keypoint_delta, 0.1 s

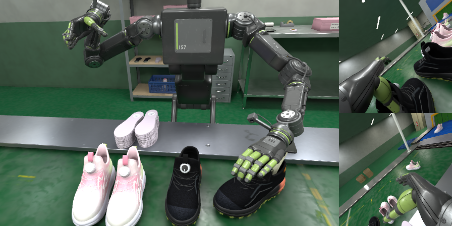R -281 118 795, 46 41 -79, -87 4 -49, 96, tips 15 -12 123, 21 106 124, 4 106 125, -13 107 122, -28 104 102. L 186 438 447, -46 80 -40, 55 60 58, 96, tips 16 38 105, 21 -130 107, 4 -130 108, -13 -131 104, -31 -125 83. Camera 513, -1 46 89, 100 3 0

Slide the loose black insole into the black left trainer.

R498501502500500499500500500 L499503503497499494496495499t495505495i500500500m500500500r500500500l500500500
